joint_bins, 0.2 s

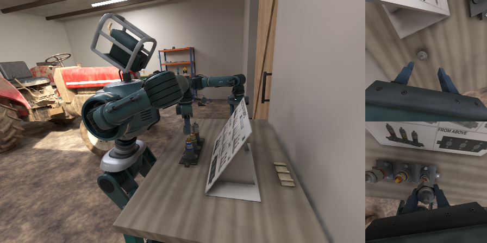R joints 112 17 -94 119 -70 82 -101, 301 -5 169, 0 0 -100, 34 -94 0, 38. L joints 91 48 -85 84 -90 96 91, 527 288 128, 0 0 -100, -82 57 0, 62. Torso joints 374. Base. Camera 510 -735 495, -28 89 -35, 96 27 -9

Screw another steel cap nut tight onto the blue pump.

122 123 125 127 120 124 118 76 121 124 126 124 123 120 182 144 128 128 128 128
